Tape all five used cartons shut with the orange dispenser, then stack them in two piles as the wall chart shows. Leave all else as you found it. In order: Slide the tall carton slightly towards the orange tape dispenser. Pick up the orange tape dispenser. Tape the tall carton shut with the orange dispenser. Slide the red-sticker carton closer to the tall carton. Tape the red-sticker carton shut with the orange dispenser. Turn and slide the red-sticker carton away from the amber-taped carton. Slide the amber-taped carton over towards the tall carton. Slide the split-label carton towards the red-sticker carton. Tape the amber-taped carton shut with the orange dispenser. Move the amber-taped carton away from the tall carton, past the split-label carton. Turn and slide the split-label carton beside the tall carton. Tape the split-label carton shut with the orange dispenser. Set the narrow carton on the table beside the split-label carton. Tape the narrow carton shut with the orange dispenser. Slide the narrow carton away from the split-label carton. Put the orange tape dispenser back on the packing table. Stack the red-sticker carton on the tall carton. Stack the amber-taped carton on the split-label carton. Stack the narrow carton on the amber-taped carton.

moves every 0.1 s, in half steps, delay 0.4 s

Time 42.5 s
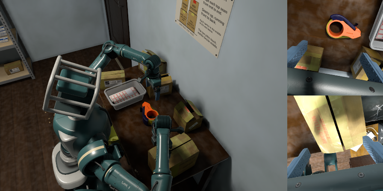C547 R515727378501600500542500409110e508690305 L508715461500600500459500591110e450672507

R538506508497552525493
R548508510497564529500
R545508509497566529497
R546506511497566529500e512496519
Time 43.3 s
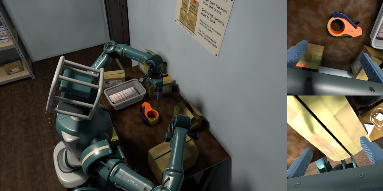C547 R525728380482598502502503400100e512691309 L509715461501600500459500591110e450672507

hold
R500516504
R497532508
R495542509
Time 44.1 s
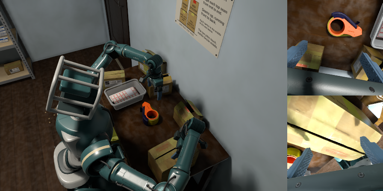C547 R531733382470595508474500404100e514693312 L509715461501600500459500591110e450672507

R513512521500510500500
R518512527500512500500
R518512527498512501500
R511512517
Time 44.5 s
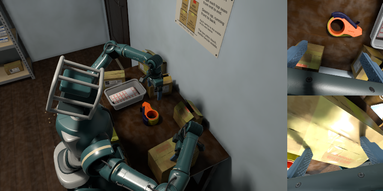C547 R531738384470595508474500404099e515694312 L509715461501600500459500591110e450672507

R505512507500504500500
hold
R503512501
R503510501 L500504500500496500492
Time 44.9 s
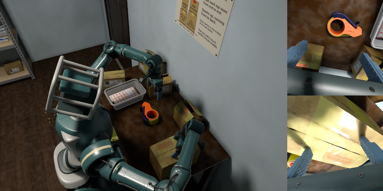C547 R533738388471595511467500406099e517694315 L509715461501600500459500591110e450672507

R503498501 L495524498500472500500
R503480501e496484502 L489546494500444500489
R503454501 L484558494500432500500
R500436500 L482558492500430500492
R500454500 L484558492500428500500e494500507
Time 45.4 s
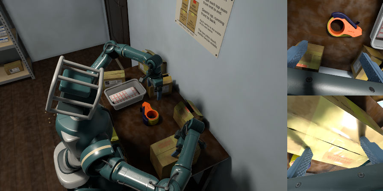C547 R534738389471595511466501406099e517694316 L509715461501600500458500591105e450672507

R500482500 L484558492500428500492e495498504
R500498500 L484556492500428500500e497500503
L482558492498428501492e499502503
L482558492498430501500
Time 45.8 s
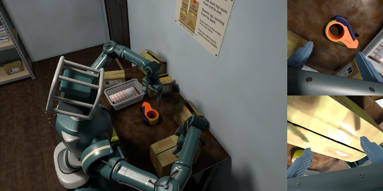C547 R534729389471595511465501406100e516689317 L505727460501600500419500559086e449674509

L482558492500430500492
L484558492500428500500
L484558492500428500492
L484560492500428500500e510500492
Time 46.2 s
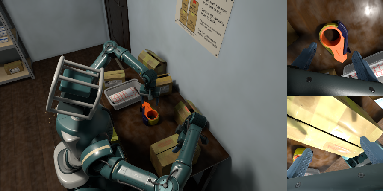C547 R534728389471595511465500406100e516689317 L502739458500600500401500511070e448674510

L484554492500434500500
L490534496500456500500
hold
hold
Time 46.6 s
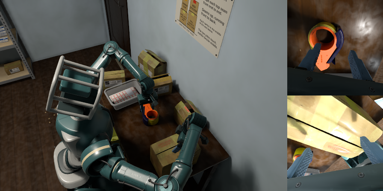C547 R534728389471595511465500406100e516689317 L499750457500600500406500467055e449675510

hold
hold
hold
hold
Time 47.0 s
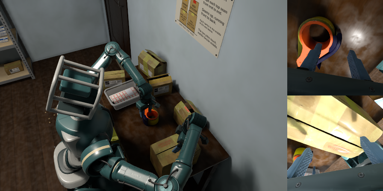C547 R534728389471595511465500406100e516689317 L497758456500600500421500439054e451675508

R503500501
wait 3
L501528497
L503554497
L501566497
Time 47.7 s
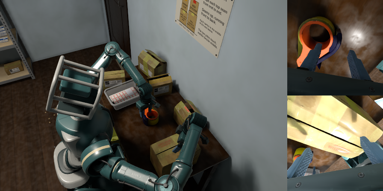C547 R534728389471595511465500406100e517689317 L497757456500600500421500439054e451675508

L502560499
L500558500
L500552500
L500532500e510510494
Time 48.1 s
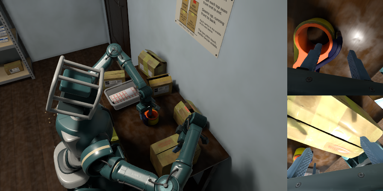C547 R534728389471595511465500406100e517689317 L497765455500600500421500439054e453677508

L500512500
L500500500
L500498500500500500460
L500498500500500500460
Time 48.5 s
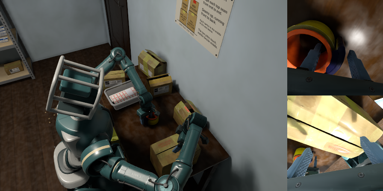C547 R534728389471595511465500406100e517689317 L497776455500600500421500439054e457684507

L500500500500500500460
L500500500500500500460
hold
hold
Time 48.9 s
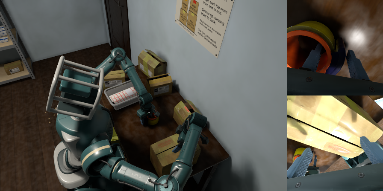C547 R534728389471595511465500406100e517689317 L497776455500600500421500439041e457684507

hold
hold
L503462501498498501500
R496496506502498499500 L505422502496492502500
R477476544513490495500 L515394505486478502500
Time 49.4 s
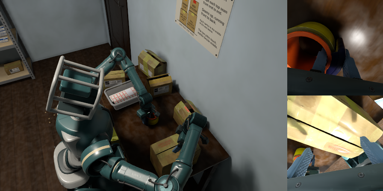C547 R534728389471595511465500406100e517689317 L497776455500600500421500439028e457684507

R458452587527478491497 L522386506474464504500
R449440612534472488500 L531380511464452506500
R446438616536470487496e510472546 L535378511460448508500e454490530
R447440611536470487500e509470548 L539378510460446508500e459488521
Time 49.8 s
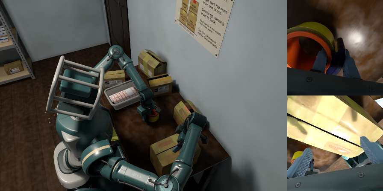C547 R534728390472595512466502406100e517689317 L498766455500600497423498436028e454680508

R447438611536472487500 L539376510460446508500e466488516
R447438611536472487500 L540376512460446508500e469492515
R445436612536472487496 L540374514459446506500e473488509
R445436612534470488500 L540376514461446505500
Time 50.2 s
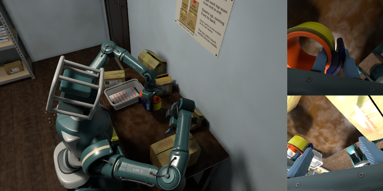C547 R521714415476592531490529405095e519683328 L505738458501595468454472416028e442677516

R445436612536470487500 L542374513459446506500
R444436610536472487500 L544374516460446508500
R449442601533474491500e499488570 L539382516464450506500
R468462563521484493500 L525424509477468503500
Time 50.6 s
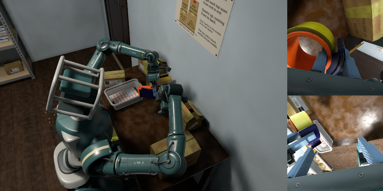C547 R510701438476585548513551415091e521679341 L513712460514582444490445417028e436674518

R488486524509494496500 L510472502490488502500
hold
hold
hold
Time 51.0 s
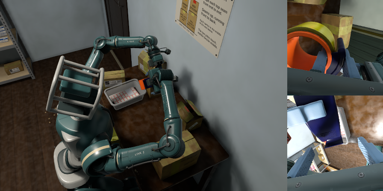C547 R500690457472575559530566431091e521677353 L520690463530568433517427434028e434672518

L500500500
R494510507
R485530521
R478542531498498501500
R481542532
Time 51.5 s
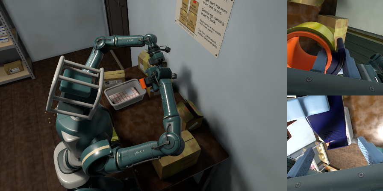C547 R500689458472575561532567433091e521676355 L521689463531567432519426435028e433672518

R484538528
R486536528
R488528522
R494514511
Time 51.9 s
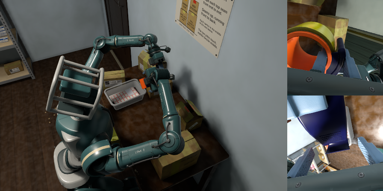C547 R497694462472575560532566432091e522677358 L521689463531567432519426435028e434672518

R499504503
hold
R500500500500500500460
R500500500500500500460
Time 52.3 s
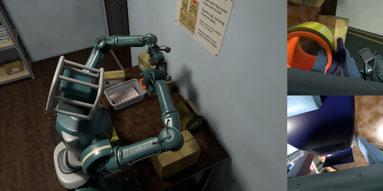C547 R494702468471575560532566432091e522679363 L521689463531567432519426435028e434672518

R500500500500500500460
R500500500500500500460
R500500500500500500460
R500500500500500500460
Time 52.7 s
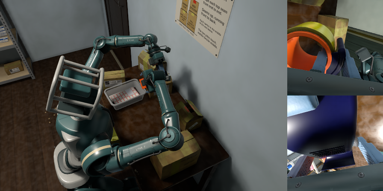C547 R494702468471575560532566432081e522680363 L521689463531567432518426435028e434672518

R500500500500500500490
R500500500500500500490
R500500500500500500490
hold
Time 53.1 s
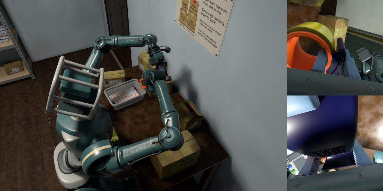C547 R494702468471575560532566432058e522680363 L521689463531567432518426435028e433672518

hold
hold
hold
L498500501500500500526
hold
hold
L500500500
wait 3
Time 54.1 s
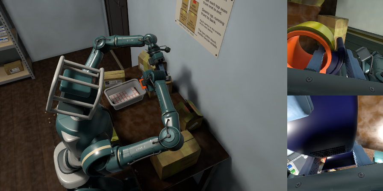C547 R494702468471575560532566432058e522680363 L521689463531567432518426435050e433672518

hold
L488476524
L476454547502502499497
L462458548505510491500
R501500491 L452488531511522485490
R509508449491500495500e499488461 L438528508518538475500e459516526
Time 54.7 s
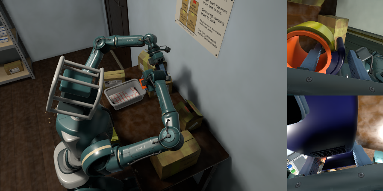C547 R494702468471575560532566432058e522680363 L520688465531567432519426435054e433672518

R516516402480500489500 L431556490525552466493
R518518378475500487500 L430568473528556462500
R519520373473500487500 L439568463527554465495
R521520374473500487500e488494418 L454566448524550468500
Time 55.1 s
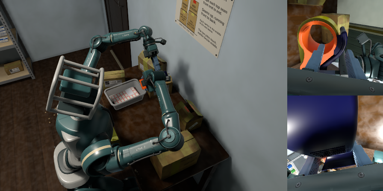C547 R494703466471575559532566432058e522680363 L512683472529568433505429430044e428672521

R521520372472500486500e483496418 L468564433521544472497
R521520372472500486500e481500419 L484558416518538475500
R519520373472498486500e480506422 L498554401515534479496
R520520370472498486500e476510421 L508554388513532479500
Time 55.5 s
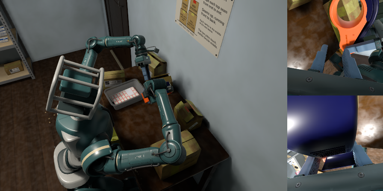C547 R498707442479586546537550422058e522678347 L499697466522574437460448425032e420678526

R521520372473500487500e473516425 L513552386513530479496
R521518372473500487500e471520425 L513552384513528479500e578472448
R521518372472500486500e469524424 L513552384514528481497
R521518372472500486500e465528426 L513552386514528481500
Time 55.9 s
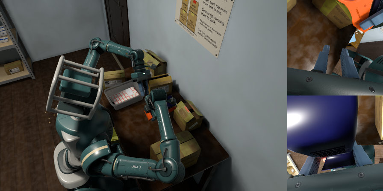C547 R502711416488595529541531414058e518678330 L496709447519578441433466434025e425678525

R519516379475500487500e464532435 L515552385514528481496
R513510423484500492500e477522460 L517550385513528479500
R505502470 L514548392511526480500
L509532433508516488500
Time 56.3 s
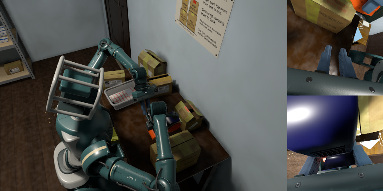C547 R507715390498599511543511410058e512682314 L499720423518581445416483448018e441673515

hold
R501498502 L504498500
hold
hold
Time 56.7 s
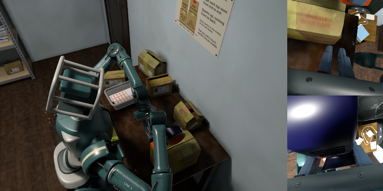C547 R509717376502600501543500410058e507687305 L501731400518584449406499465014e457670497

L500500500
R497512499
R491534495
R486550493
R484554494500500500500
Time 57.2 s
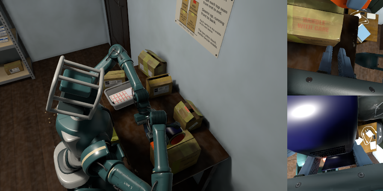C547 R509717376502600501543500410058e507687305 L502731399519584449406500465014e459670493

R489552494
R494550496
R497542499
R498528501
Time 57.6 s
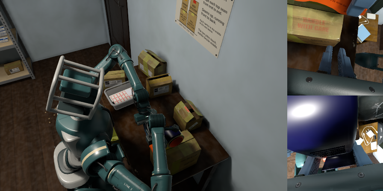C547 R507723376503600501543500410058e506690303 L502731399519584449406500465014e459670493

R500514500
hold
hold
R503510501 L503502501
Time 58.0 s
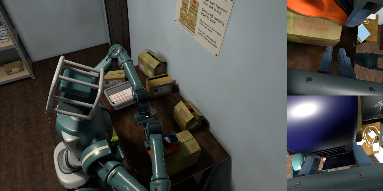C547 R506734375502600501543500410058e506694301 L502731399519584449406500465014e459670493

R505516502
R512518504499500503500
R520516507
R534516514e512496514
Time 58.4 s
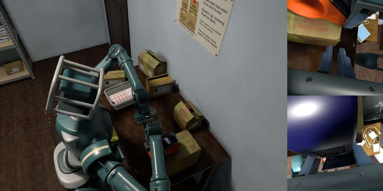C547 R506735375503600501543500410058e506695301 L502731399519584449406500465014e459670493

R547516519e516492522
R552516522497500503500
R555516523
R556516524497500503500 L504500500
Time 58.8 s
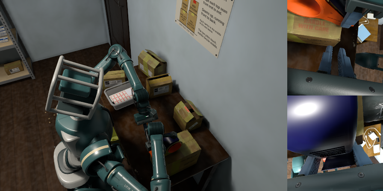C547 R508735376503600501543500410058e507695302 L502731400519584449406500465014e459670493

R555516523
R555516523
R558516524499502503500
R558516524e519496531
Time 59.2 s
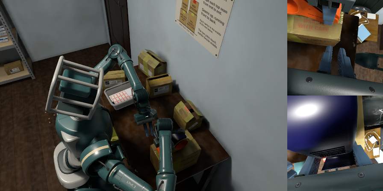C547 R519735381502600501543500410058e512692308 L502731400519584449406500465014e459670493

R558516524e518494534
R557516522498500501500e518498534
R557516522e519502535 L504504494
R557516522497500503500e518498538 L523512467
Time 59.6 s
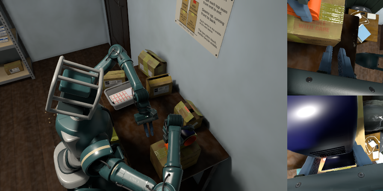C547 R529735386501600501543500410058e515692313 L502731400519584449406500465014e459670493

R554516521 L538524441
R546516518 L534538447500502500500
R538516512 L520544470
R530516509 L509530490
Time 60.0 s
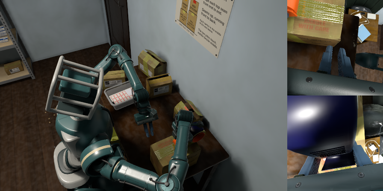C547 R541734392500600500543500410058e519690322 L502732399519584449406500465014e461670491

R527516508
R533516512 L502512499
R544514516
R552514520
